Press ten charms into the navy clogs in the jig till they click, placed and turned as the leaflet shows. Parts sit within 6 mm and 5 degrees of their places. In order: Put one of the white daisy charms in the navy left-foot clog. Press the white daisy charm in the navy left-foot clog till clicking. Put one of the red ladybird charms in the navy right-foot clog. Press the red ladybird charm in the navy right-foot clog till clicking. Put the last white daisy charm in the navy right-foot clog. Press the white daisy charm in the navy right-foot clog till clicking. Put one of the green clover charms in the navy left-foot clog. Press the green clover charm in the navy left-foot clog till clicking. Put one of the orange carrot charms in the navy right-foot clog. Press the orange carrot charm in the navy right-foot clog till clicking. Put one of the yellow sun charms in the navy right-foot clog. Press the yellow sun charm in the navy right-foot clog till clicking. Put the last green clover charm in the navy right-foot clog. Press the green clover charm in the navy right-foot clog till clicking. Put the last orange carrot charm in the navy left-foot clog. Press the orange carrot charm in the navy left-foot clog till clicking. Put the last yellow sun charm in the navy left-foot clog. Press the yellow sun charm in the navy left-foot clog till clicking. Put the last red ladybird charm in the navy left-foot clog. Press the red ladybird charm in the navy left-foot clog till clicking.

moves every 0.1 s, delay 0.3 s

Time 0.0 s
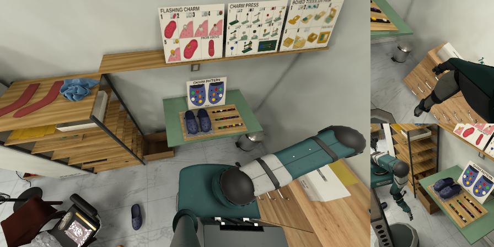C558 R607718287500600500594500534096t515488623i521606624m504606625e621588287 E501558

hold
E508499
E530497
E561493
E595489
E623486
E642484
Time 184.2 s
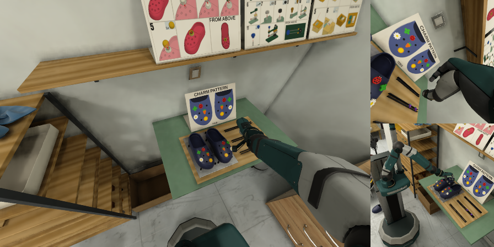C550 R577632349536586536483468593016t515525625i515568626m506543574e552539236 E570550

hold
hold
hold
hold
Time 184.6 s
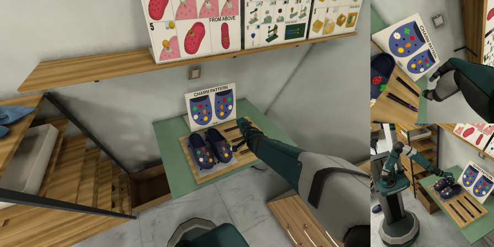C550 R577632349536586536483468593016t515525625i515568626m506543574e552539236 E570550

hold
hold
hold
hold
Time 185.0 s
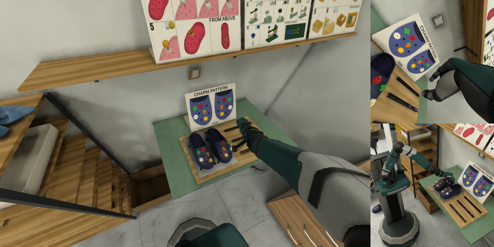C550 R577632349536586536483468593016t515525625i515568626m506543574e552539236 E570550

done
